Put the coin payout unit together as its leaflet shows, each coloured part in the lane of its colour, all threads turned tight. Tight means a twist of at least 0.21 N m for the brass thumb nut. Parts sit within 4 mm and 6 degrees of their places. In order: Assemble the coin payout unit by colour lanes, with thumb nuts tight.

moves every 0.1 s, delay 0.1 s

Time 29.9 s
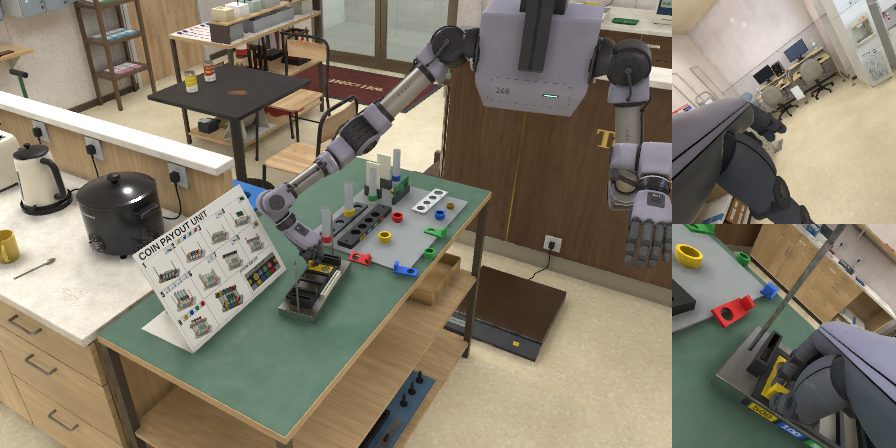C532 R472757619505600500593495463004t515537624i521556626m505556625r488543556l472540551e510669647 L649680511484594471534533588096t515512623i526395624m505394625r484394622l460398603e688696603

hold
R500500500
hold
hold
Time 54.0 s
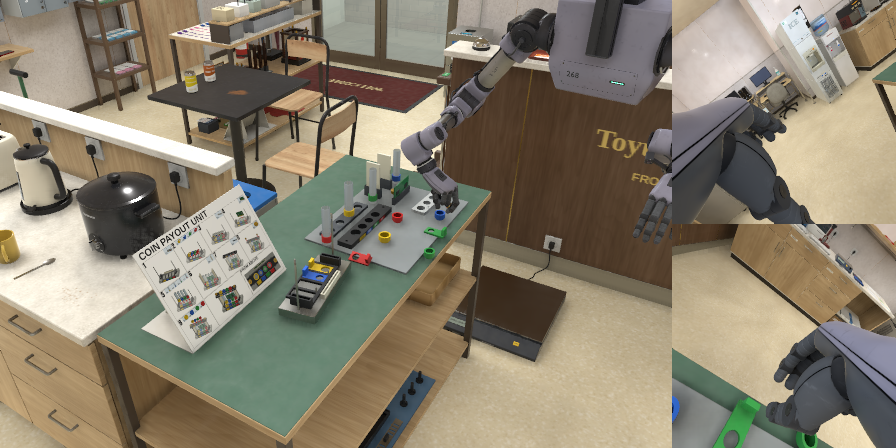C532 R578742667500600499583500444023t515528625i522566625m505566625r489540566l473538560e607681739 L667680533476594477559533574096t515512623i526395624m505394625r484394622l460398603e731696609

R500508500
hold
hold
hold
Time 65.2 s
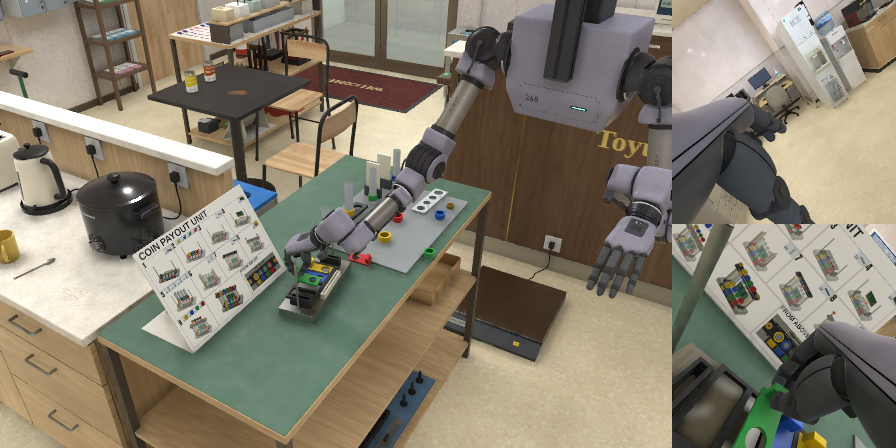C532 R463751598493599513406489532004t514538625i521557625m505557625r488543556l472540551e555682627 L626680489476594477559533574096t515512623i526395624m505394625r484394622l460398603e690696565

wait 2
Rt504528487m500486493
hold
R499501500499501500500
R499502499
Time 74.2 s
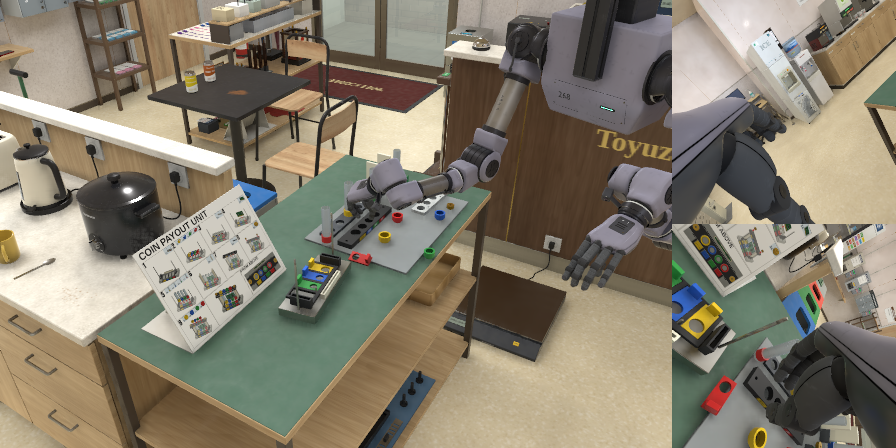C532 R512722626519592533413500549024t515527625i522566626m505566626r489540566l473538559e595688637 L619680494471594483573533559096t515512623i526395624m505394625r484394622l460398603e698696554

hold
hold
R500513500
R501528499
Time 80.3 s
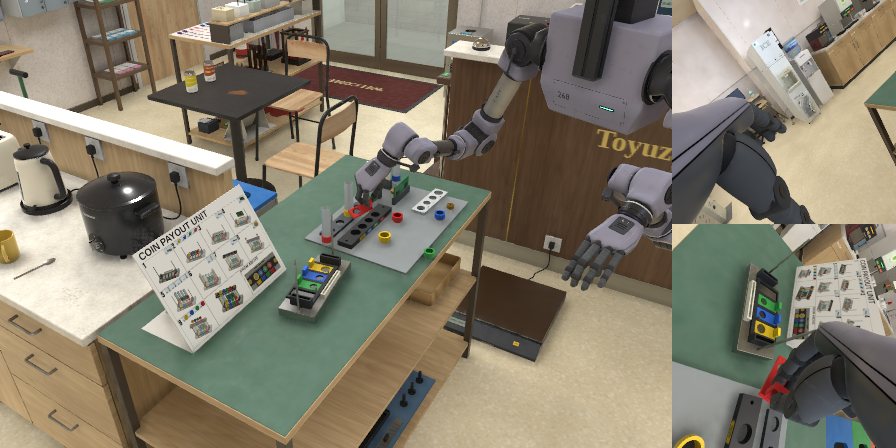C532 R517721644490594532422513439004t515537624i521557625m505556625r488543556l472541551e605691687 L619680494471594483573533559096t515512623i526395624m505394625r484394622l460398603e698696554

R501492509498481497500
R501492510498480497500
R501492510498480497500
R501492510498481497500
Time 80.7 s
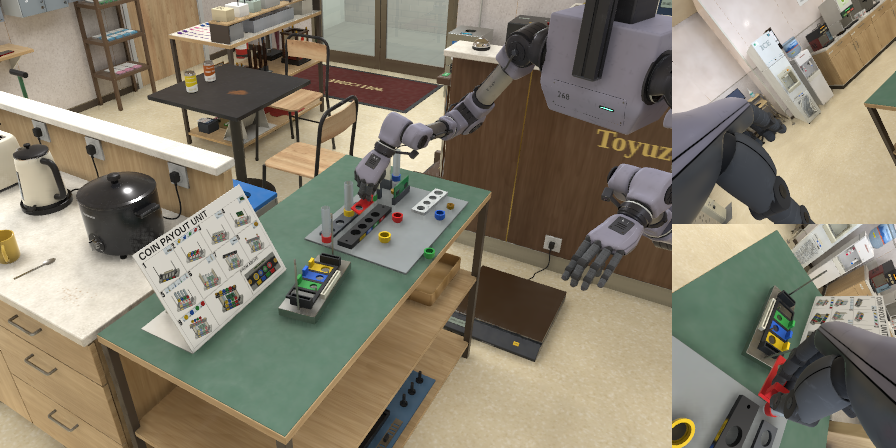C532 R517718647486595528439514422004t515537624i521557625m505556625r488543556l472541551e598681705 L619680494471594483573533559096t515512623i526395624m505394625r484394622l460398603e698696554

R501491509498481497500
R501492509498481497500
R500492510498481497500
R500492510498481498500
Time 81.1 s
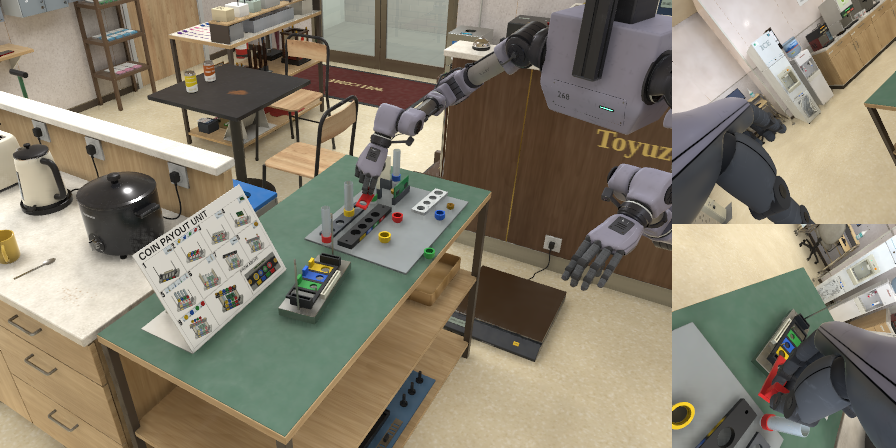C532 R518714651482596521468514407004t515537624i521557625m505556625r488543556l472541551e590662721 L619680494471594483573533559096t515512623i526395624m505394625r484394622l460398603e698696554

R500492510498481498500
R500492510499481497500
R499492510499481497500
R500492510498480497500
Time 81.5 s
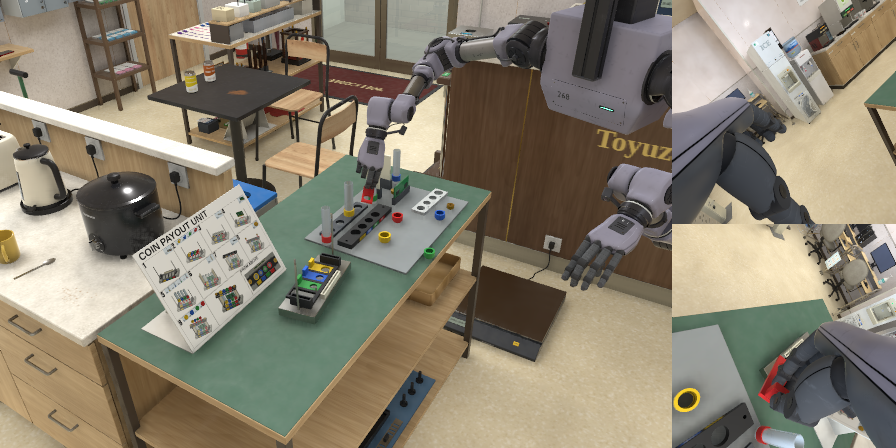C532 R518711655480597515494514401004t515537624i521557625m505556625r488543556l472541551e579637729 L619680494471594483573533559096t515512623i526395624m505394625r484394622l460398603e698696554

R499491510499481497500e471438487
R498490510499482497500e489478493
R501491509498481497500
R502492509498480497500
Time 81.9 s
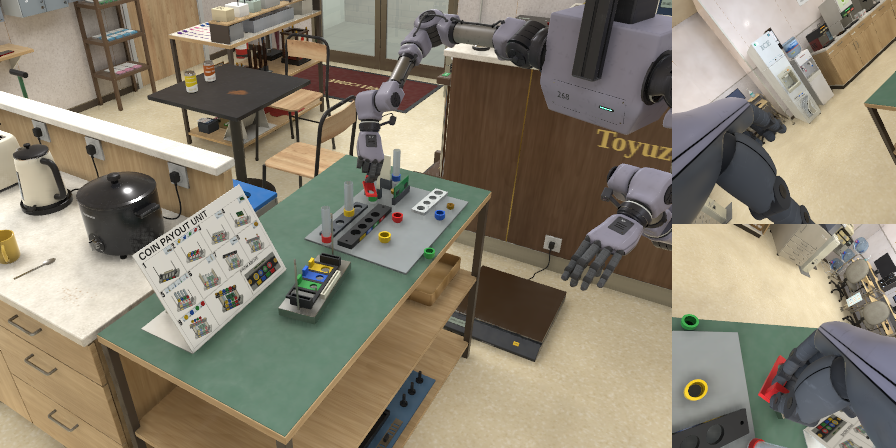C532 R518708658481598507522511403004t515537624i521557625m505556625r488543556l472541551e569616726 L619680494471594483573533559096t515512623i526395624m505394625r484394622l460398603e698696554

R501492509499480497500
R501493509499481497500t503528487
R500492510500481497500
R500492509500482498500
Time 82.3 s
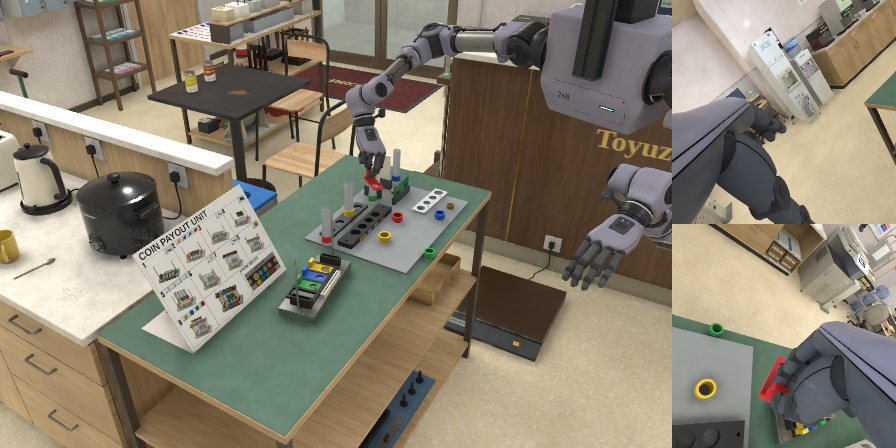C532 R519705661483599500548508413004t515537624i521557625m505556625r488543556l472541551e572625727 L619680494471594483573533559096t515512623i526395624m505394625r484394622l460398603e698696554

R501494507500485498500
R501497505500490498500
R500499503
hold
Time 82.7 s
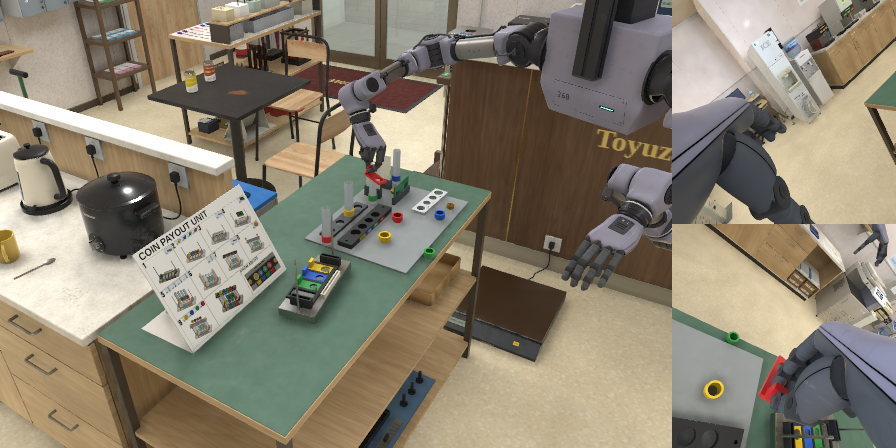C532 R519702664486599496564506423004t514537624i521557625m505556625r488543556l472541551e572633726 L619680494471594483573533559096t515512623i526395624m505394625r484394622l460398603e698696554

R500500501500500500500
R500500500
hold
B502498504
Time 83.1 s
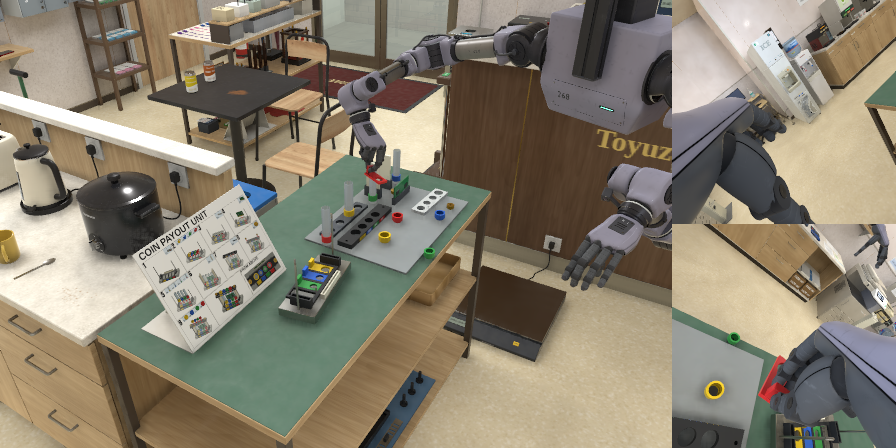C532 R519702664486599496564506423004t514537624i521557625m505556625r488543556l472541551e572634725 L619680494471594483573533559096t515512623i526395624m505394625r484394622l460398603e698696554

B507491514
B514481529
B522471543
B529463556
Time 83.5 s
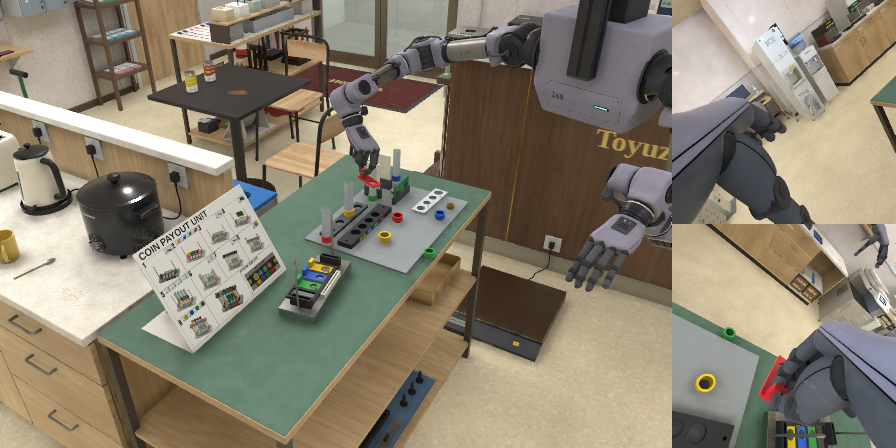C532 R514703659487599496567506426004t514537624i521557625m505556625r488543556l472541551e564634723 L620680493472594482571533562096t515512623i526395624m505394625r484394622l460398603e697696557

B534457567
B537454573
B539453576
B539453575
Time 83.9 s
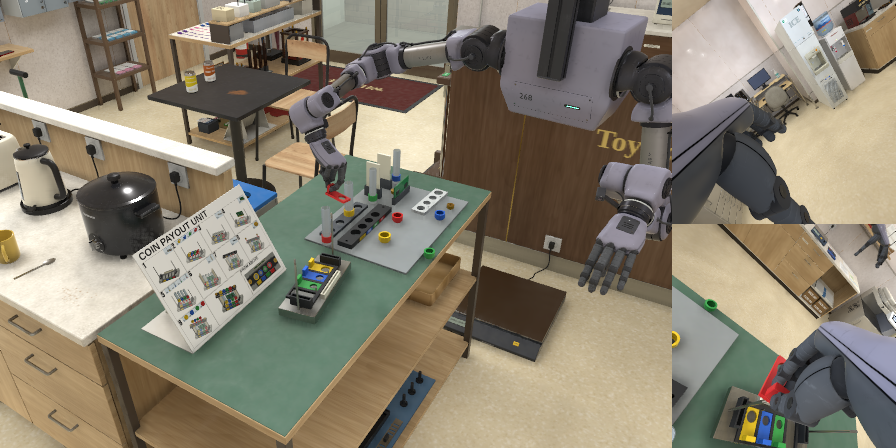C532 R485702632488599493581506441004t514537624i521557625m505556625r488543556l472541551e527634707 L623680491476594476557534575096t515512623i526395624m505394625r484394622l460398603e688696568

B538454573
B533459564
B528465555
B521473543
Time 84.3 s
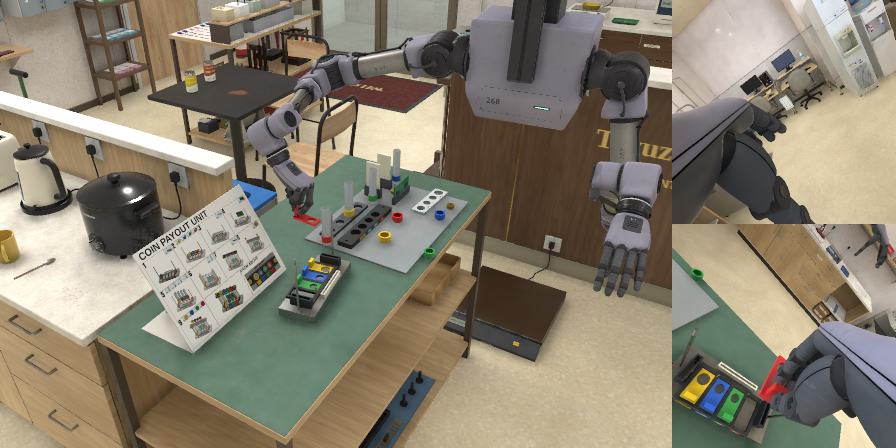C532 R465702600489599491591506459004t514537624i521557625m505556625r488543556l472541551e490634681 L628680489481594472541534585096t515512623i526395624m505394625r484394622l460398603e675696578

B513483526
B506493512
hold
hold
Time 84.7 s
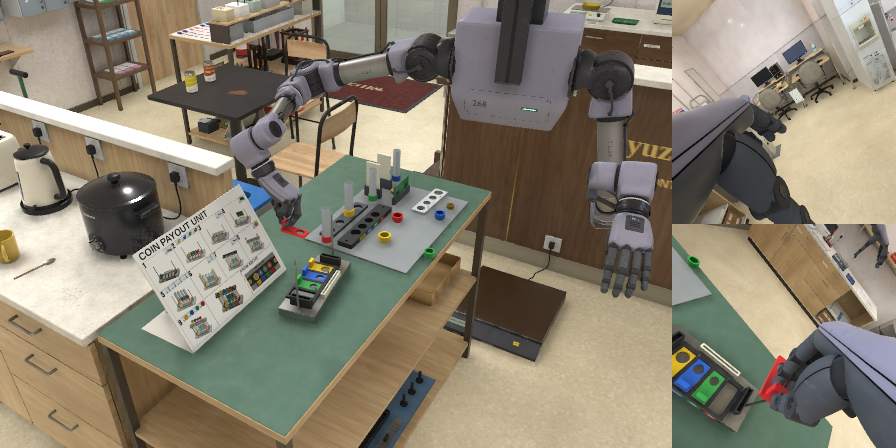C532 R459702588490599490593506465004t514537624i521557625m505556625r488543556l472541551e475634668 L629680489483594471535534588096t515512623i526395624m505394625r484394622l460398603e669696581

hold
hold
hold
hold
R500512500i499483492m500487493
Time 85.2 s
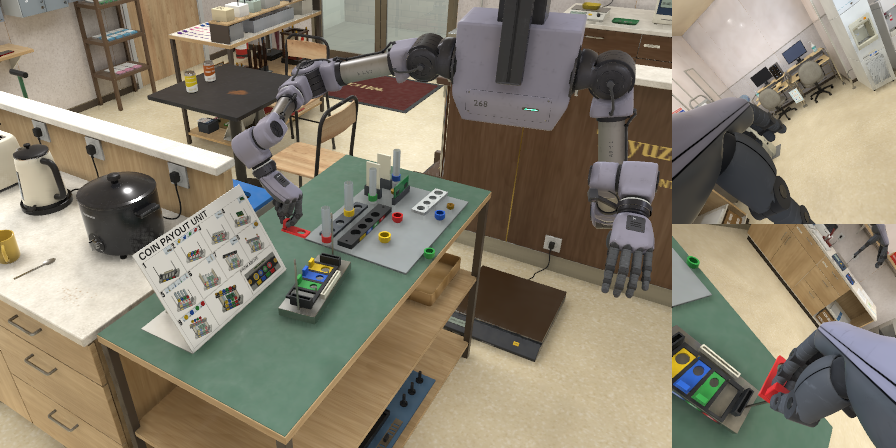C532 R459702589490599490593506465004t514537624i521557625m505556625r488543556l472541551e476634668 L629680489483594471535533587096t515512623i526395624m505394625r484394622l460398603e669696581

R500526500
R501541500500500499500
R501548500500499499500
R500553500500499499500
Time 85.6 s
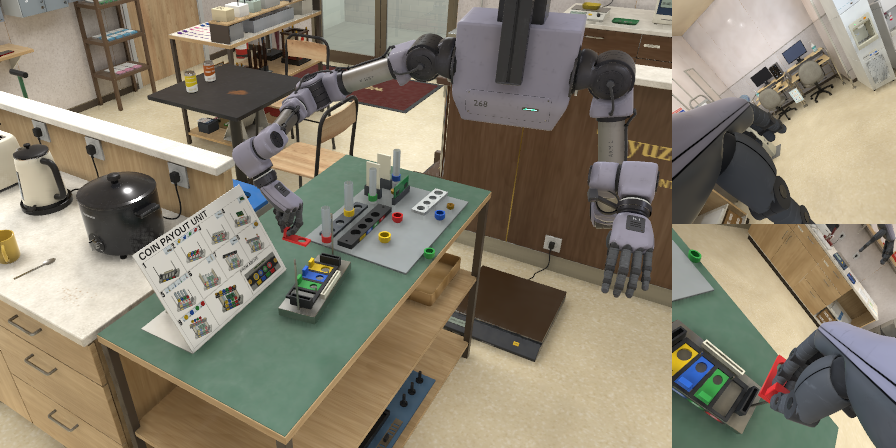C532 R459712589491599490593505465004t514537624i521556625m505556625r488543556l472541551e480646666 L629680489483594471535533587096t515512623i526395624m505394625r484394622l460398603e669696581

R500554500500499499500
R500555500
R501552500500500499500
R501546500
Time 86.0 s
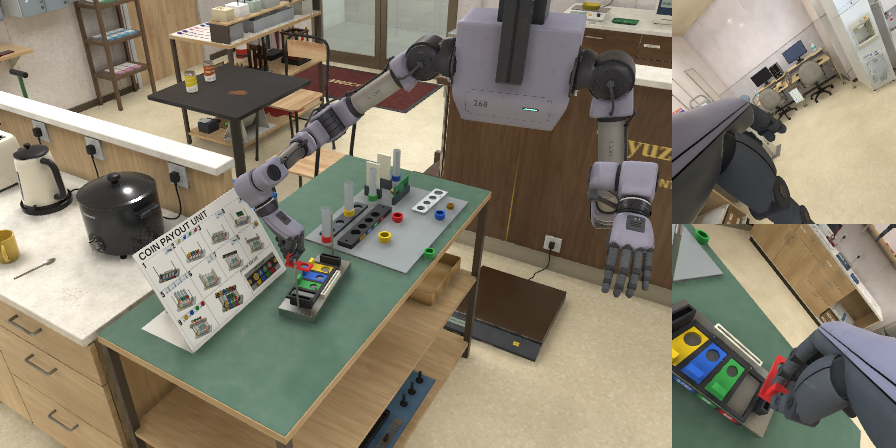C532 R459731589493599490594503466004t514537624i521556625m505556625r488543556l472541551e490666657 L629680489483594471535533587096t515512623i526395624m505394625r484394622l460398603e669696581

R500536500500499500500
R499526500
R500515500
R499507500
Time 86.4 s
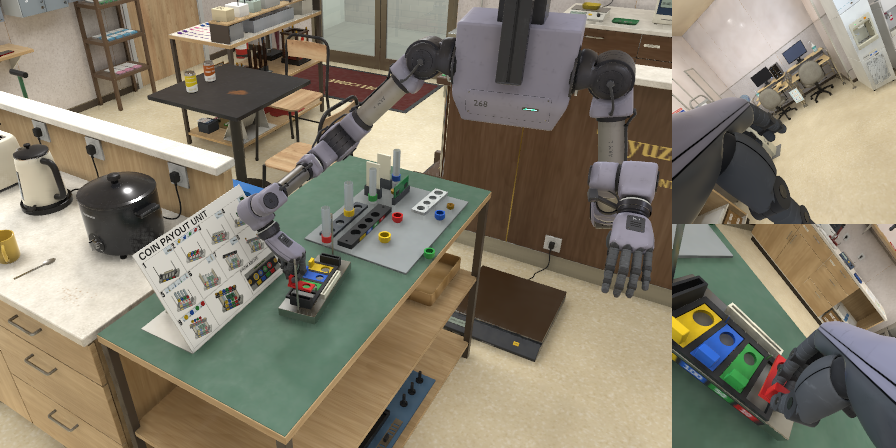C532 R460749588495599489594501467004t514537624i521556625m505556625r488543556l472541551e495674648 L629680489483594471535533587096t515512623i526395624m505394625r484394622l460398603e669696581

hold
R500500500
hold
hold
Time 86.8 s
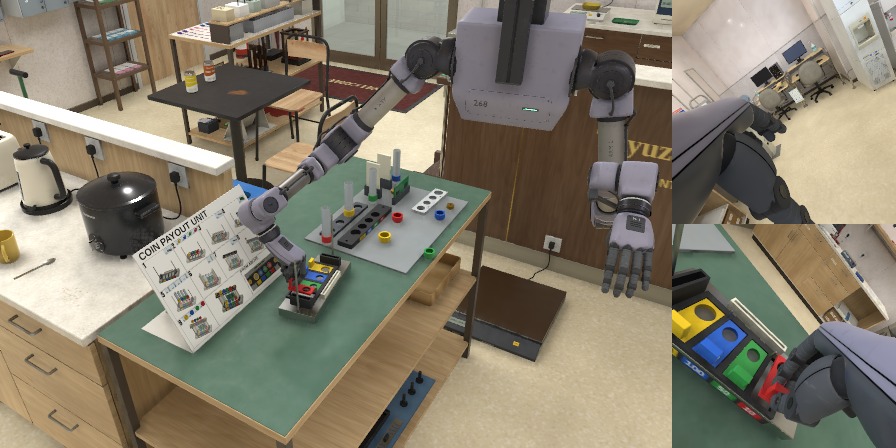C532 R460751588494599489594502467004t514537624i521556625m505556625r488543556l472541551e496675646 L629680489483594471535533587096t515512623i526395624m505394625r484394622l460398603e669696581

R499501500500501500500
R500503501
R500503501499501500500
R500503501499501500500
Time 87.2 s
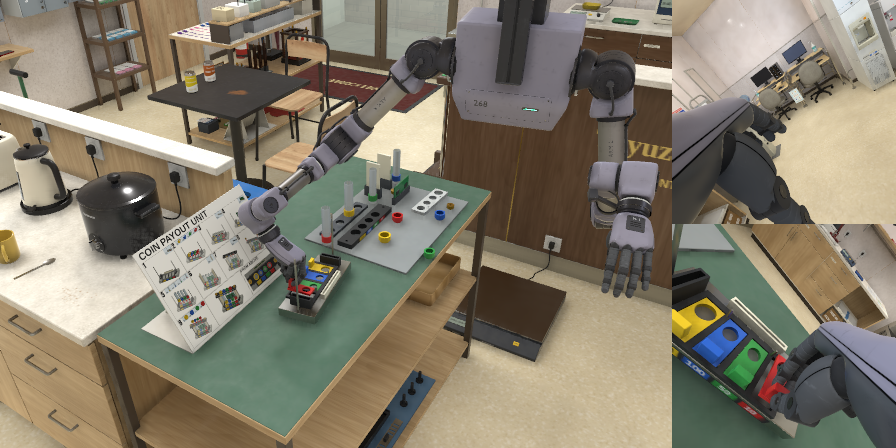C532 R460752588494599489594502466004t514537624i521556625m505556625r488543556l472541551e496675646 L629680489483594471535533587096t515512623i526395624m505394625r484394622l460398603e669696581

R500503501499502500500t505528487i499483493
R500504500
R500504500
R500503499
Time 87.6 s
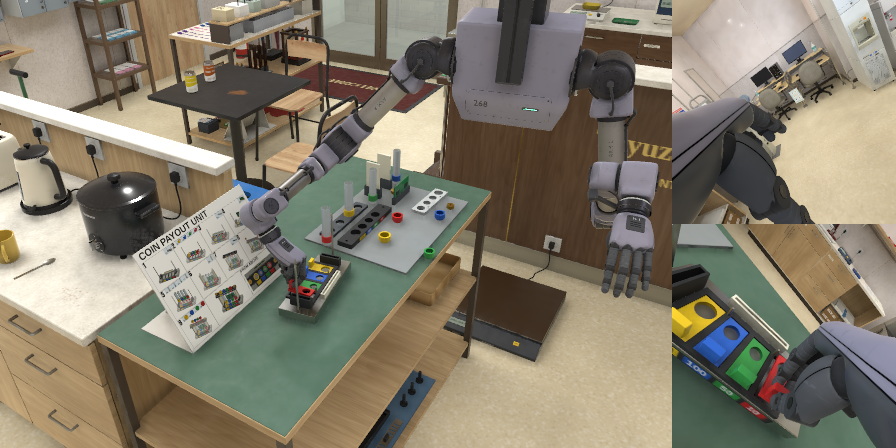C532 R460753589494599489593502464004t515537624i521557625m505556625r488543556l472541551e496675647 L629680489483594471535533587096t515512623i526395624m505394625r484394622l460398603e669696581

R500503500
R500503501
R502502501
R503501501
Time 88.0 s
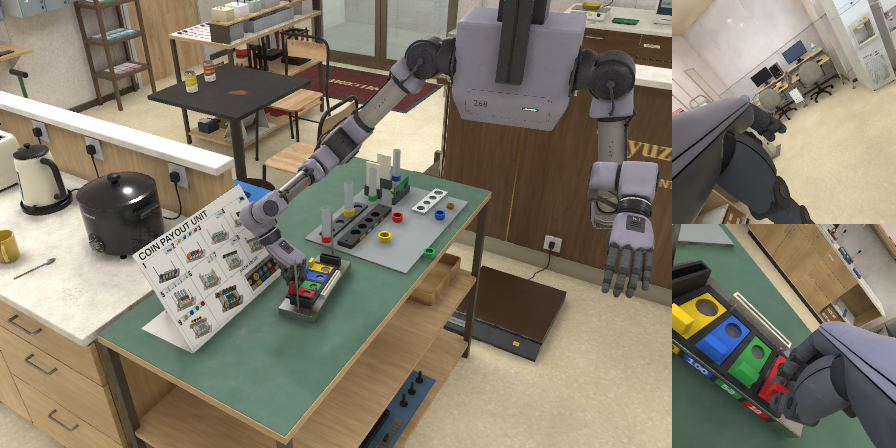C532 R460754589494599488593502464004t515537624i521557625m505556625r488543556l472541551e497676646 L629680489483594471535533587096t515512623i526395624m505394625r484394622l460398603e669696581

R502501501
R500502501
R500503500501500499500
R500503499502500498500
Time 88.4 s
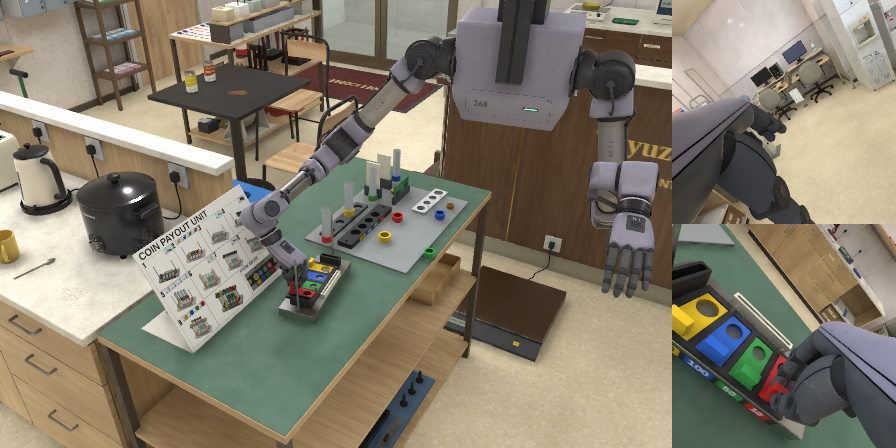C532 R460755589494599488593502464004t515537624i521557625m505556625r488543556l472541551e497676647 L629680489483594471535533587096t515512623i526395624m505394625r484394622l460398603e669696581

R499503499503500497500
R499502499503501497500
R499502500503501497500
R499502500503500497500
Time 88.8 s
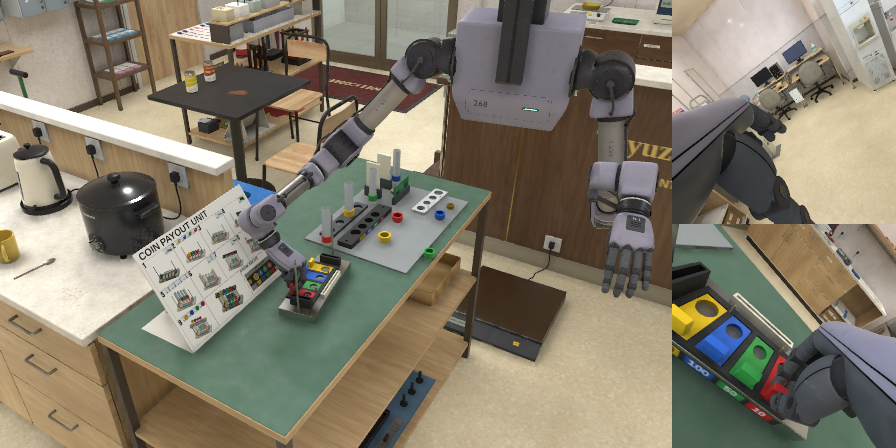C532 R460756589497600491593499464004t515537624i521556625m505556625r488543556l472541551e497676641 L629680489483594471535533587096t515512623i526395624m505394625r484394622l460398603e669696581

R499502500503500497500
R499502500502500497500
R499502500502500497500
R499502499503500498500
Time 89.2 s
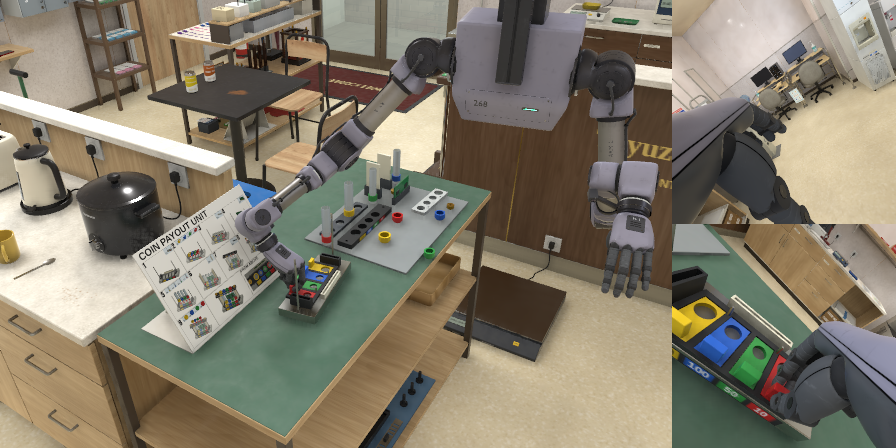C532 R460757589502600495593497463004t514537624i521556625m505556625r488543556l472541551e496676635 L629680489483594471535533587096t515512623i526395624m505394625r484394622l460398603e669696581

R500502499502500499500
R500502500
hold
hold
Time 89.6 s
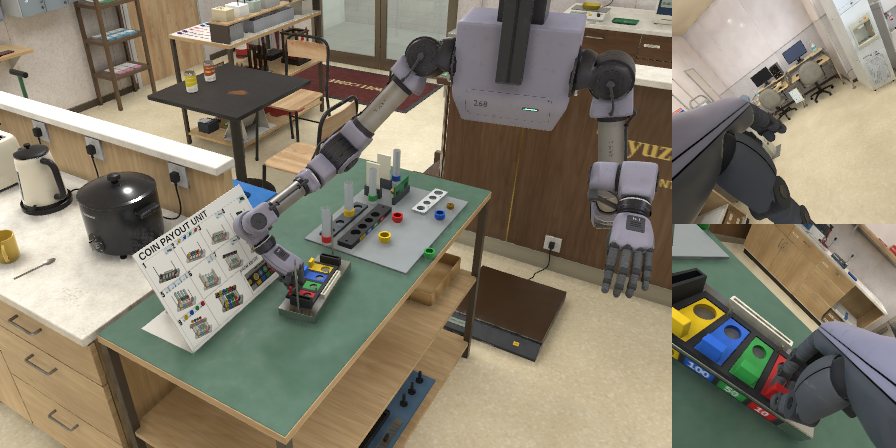C532 R460757588504600497593495463004t515537624i521556625m505556625r488543556l472541551e496675631 L629680489483594471535533587096t515512623i526395624m505394625r484394622l460398603e669696581

R500500500
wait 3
Rt504524490i499485494m500489495
R500501501t501510497i500494498m500495498
Rt500499500i500501500m500500499
R501501501m500501500
hold
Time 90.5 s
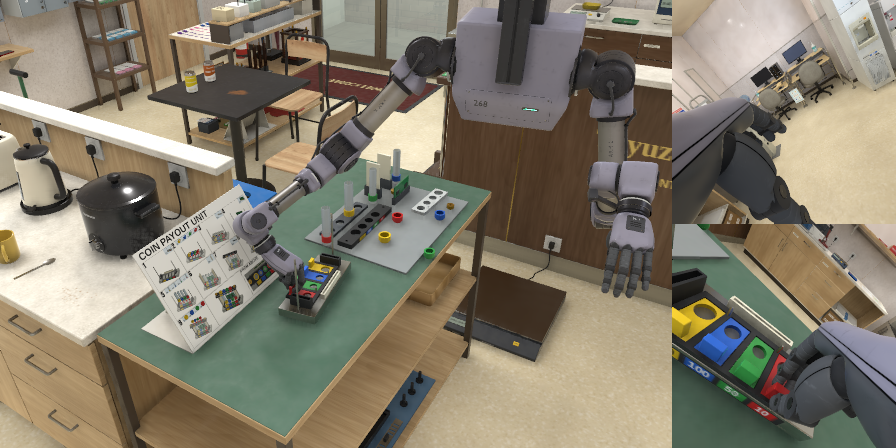C532 R460757588504600497593496463007t514536624i521558626m505558626r488543556l472541551e496675631 L629680489483594471535533587096t515512623i526395624m505394625r484394622l460398603e669696581

Rt500500499i500501500m500501500
Rt500498500i500502500m500502500
Rt500494500i501506500m500506500r500499502l500499502
Rt501493500r500499505l501498505
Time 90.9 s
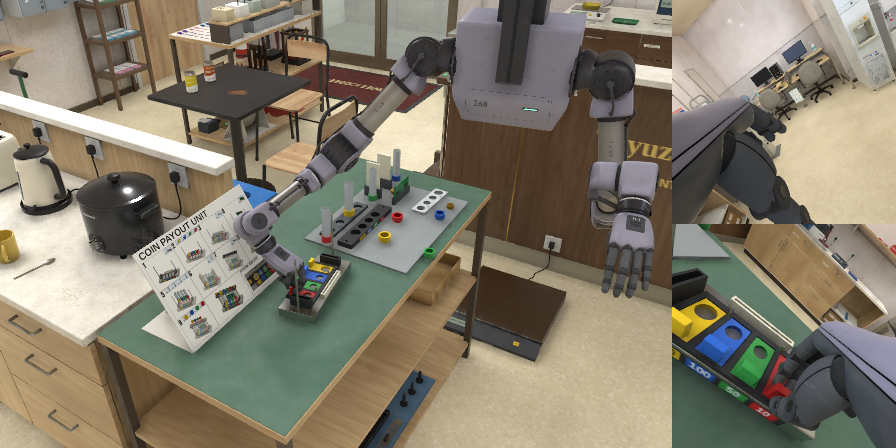C532 R460758589504600497593496463011t514534624i522560626m505560626r488543556l472541551e496675631 L629680489483594471535533587096t515512623i526395624m505394625r484394622l460398603e669696581

Rt501496500r500497506l501498506
Rr500498506l500498505
Rr500499505l500499503
hold
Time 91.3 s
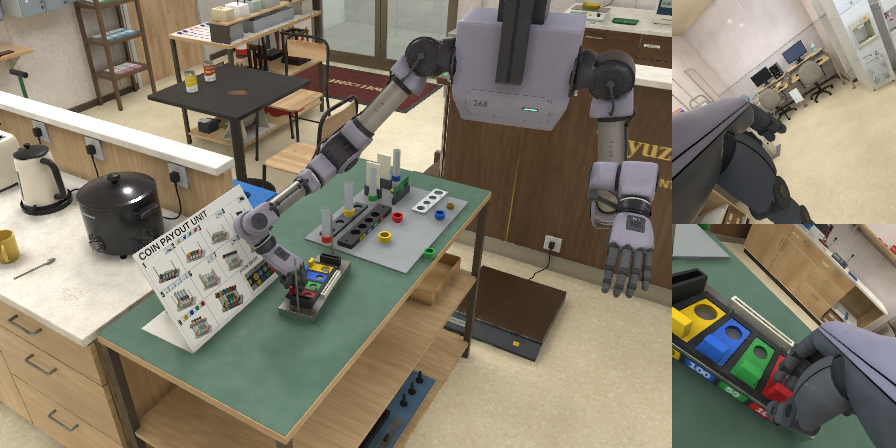C532 R460758589504600497593496463021t515529624i522564626m505564626r489540562l473538557e496675631 L629680489483594471535533587096t515512623i526395624m505394625r484394622l460398603e669696581

Rl500500501
Rr500500501
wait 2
R499492500
R499482500
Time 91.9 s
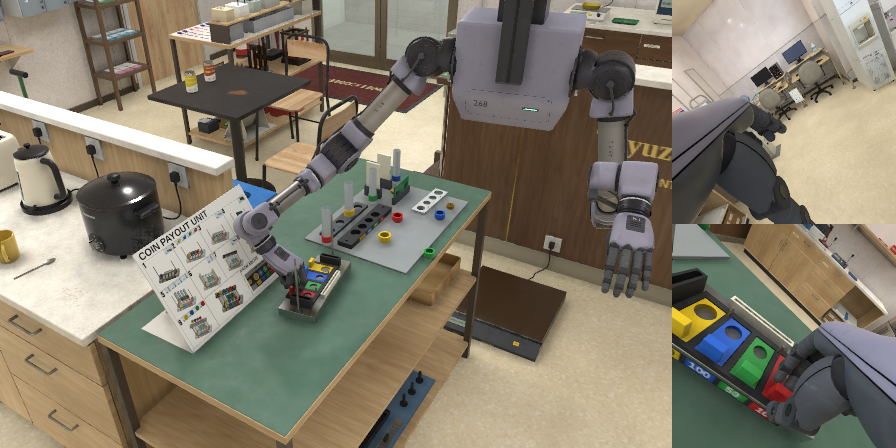C532 R460757589504600497593495463021t515529624i522565626m505564626r489540566l473538559e496675631 L629680489483594471535533587096t515512623i526395624m505394625r484394622l460398603e669696581

R500483501
hold
hold
hold
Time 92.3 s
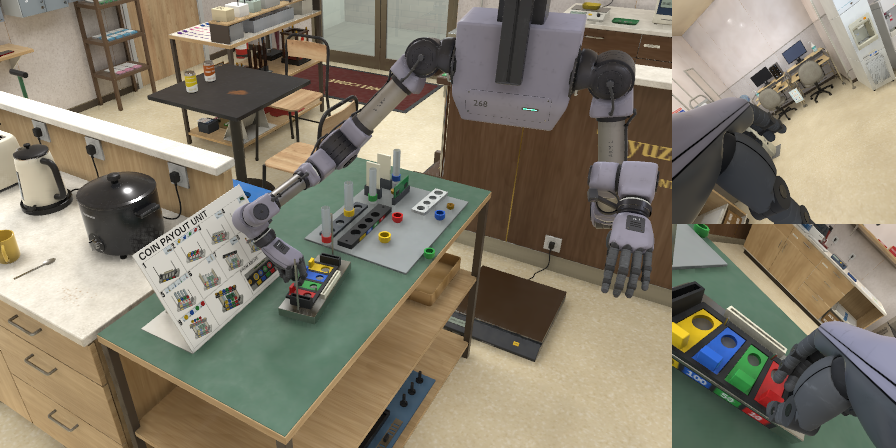C532 R460752589503600497593496463021t515529624i522565626m505564626r489540566l473538559e495675637 L629680489483594471535533587096t515512623i526395624m505394625r484394622l460398603e669696581

hold
Rt500497501i501504501m500498498
Rt499487502i501516502m500488488
Rt500472501i503529501m500481471
Rt500467499i503532498m500482462
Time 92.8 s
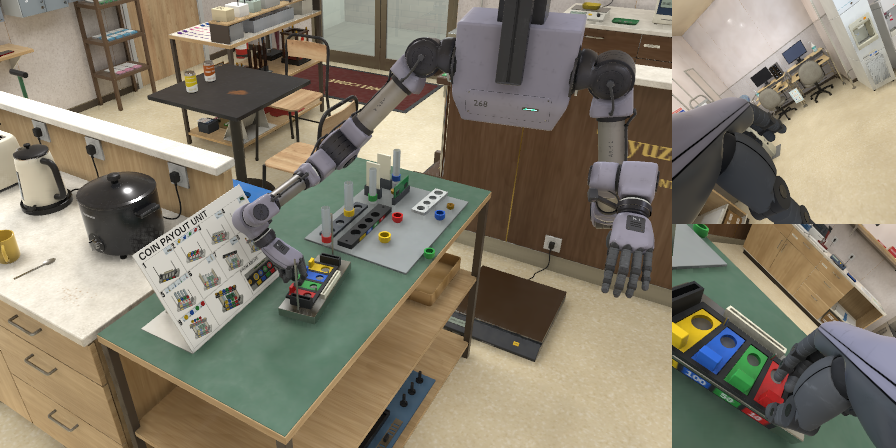C532 R460752589504600497593496463026t515524625i523571627m505559621r489540566l473538559e495675637 L629680489483594471535533587096t515512623i526395624m505394625r484394622l460398603e669696581

Rt500473497i502523497m500495467
Rt500485497m500499482
Rm500499493
Rm500499495
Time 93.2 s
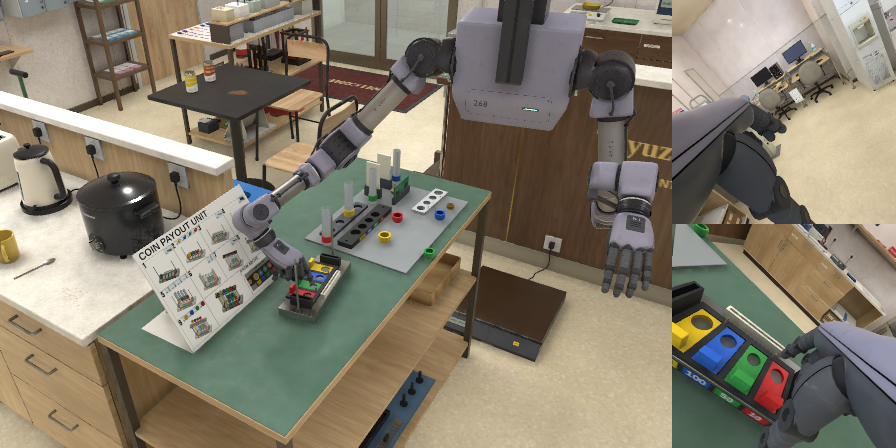C532 R460752589504600497593496463069t515490624i526604625m505544579r489540566l473538559e495675637 L629680489483594471535533587096t515512623i526395624m505394625r484394622l460398603e669696581

R500499500t501501500i500497501
R499490500t500505501i499494501
R499477500500501500500t500508501i499491501
R498464499500502500500t500509501i499490500
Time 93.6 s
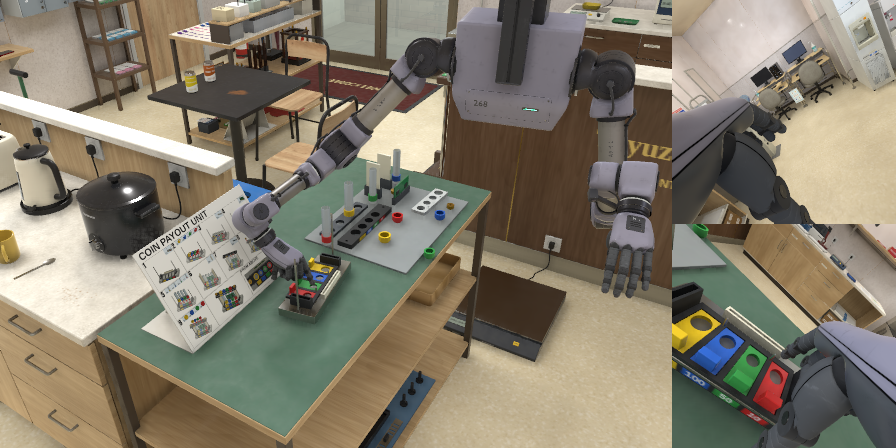C532 R460751588504600497593495463067t515490624i525601626m505543574r489540566l473538559e495675638 L629680489483594471535533587096t515512623i526395624m505394625r484394622l460398603e669696581

R498455498499503500500t500510500i499490499
R497449496498506500500t500510500i499490500
R497446495498509500500t500511500i499490500
R496451492497512501500t500511500i499490500
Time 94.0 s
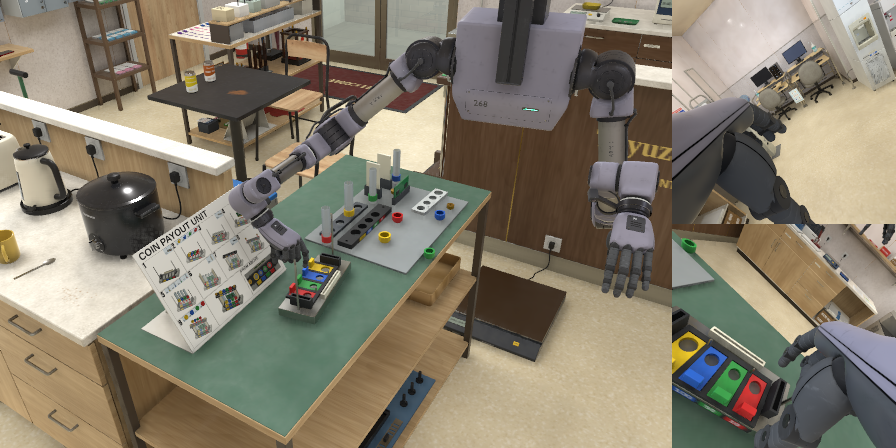C532 R459734587502600496591496459048t515503624i524587626m505543574r489540566l473538559e490668651 L629680489483594471535533587096t515512623i526395624m505394625r484394622l460398603e669696581

R495457490495516501500t500511500i499490500
R494465488494518501500t500510500i499490500
R493473488495519502500t500508500i499489500
R494482488495518502500t500508500i500495500
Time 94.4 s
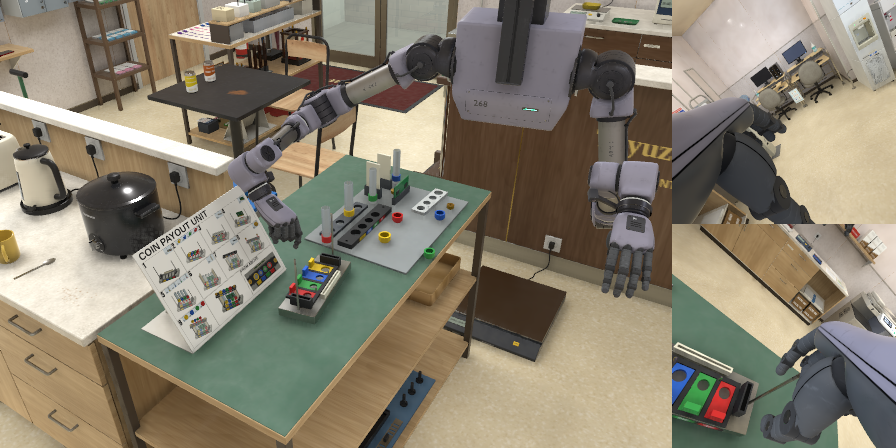C532 R457716584499600491581496442028t515516624i523574626m505543574r489540566l473538559e482652664 L629680489483594471535533587096t515512623i526395624m505394625r484394622l460398603e669696581

R494487488494518502500t500501500i500498500
R494490489495516502500t500507498i499489497m500500499r500500499l500500499
R495491491496513501500t500501500i500498500m500501500r500500501l500500501
R497494494497508501500t500503500r500500501l500500501
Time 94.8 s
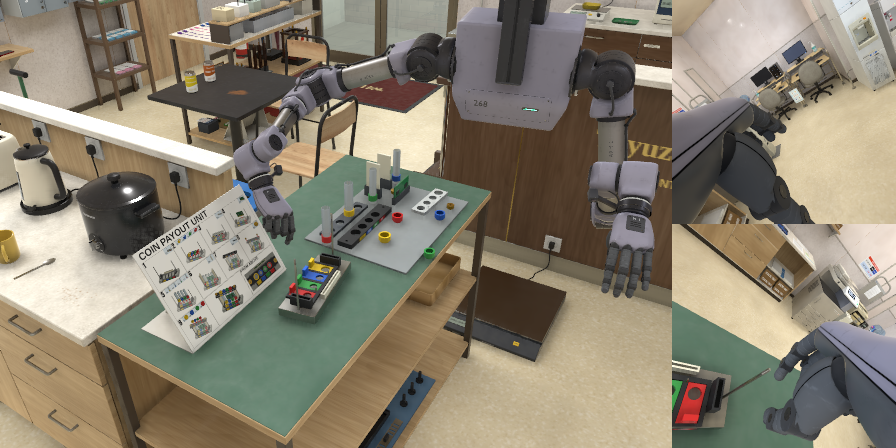C532 R455710579493599486566494426019t515522624i522568626m505543574r489540566l473538559e478640669 L629680489483594471535533587096t515512623i526395624m505394625r484394622l460398603e669696581

Rt501506499i500496499m500500499r500500499l500500499
Rt500499500i500501500m500499500r500500499l500500499
Rt499500501l500500501
Rt499499501m500500501r500500501l500500501
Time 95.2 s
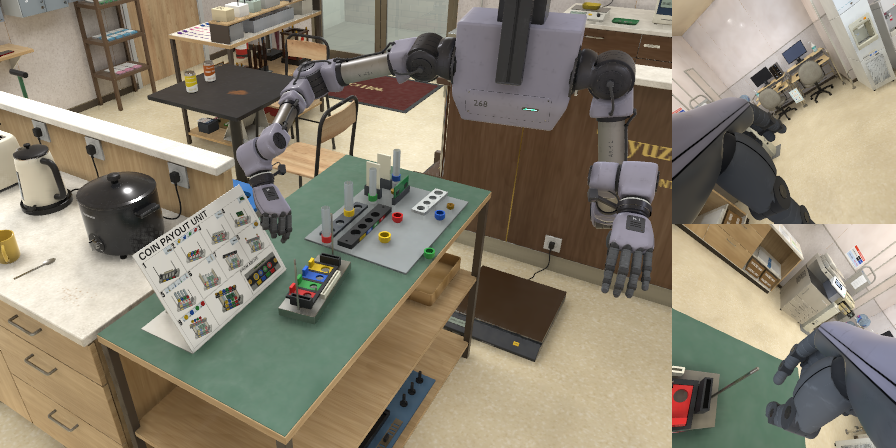C532 R454708577491598484559492420011t516528623i522562625m505544573r489540566l473538559e477635670 L629680489483594471535533587096t515512623i526395624m505394625r484394622l460398603e669696581

hold
hold
R499500501
hold
hold
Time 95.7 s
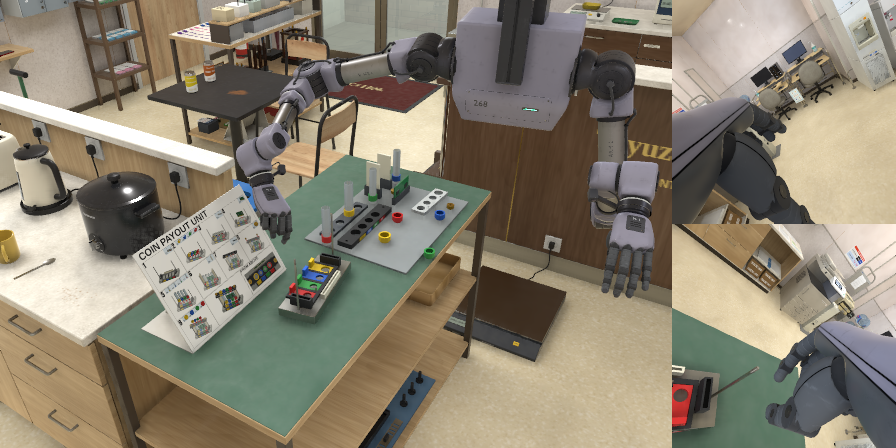C532 R454708577491598484559492420014t515526624i522566625m505543574r489540566l473538560e477635670 L629680489483594471535533587096t515512623i526395624m505394625r484394622l460398603e669696581

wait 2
B497502496
B492507488
R501501501 B484513477
B477520465
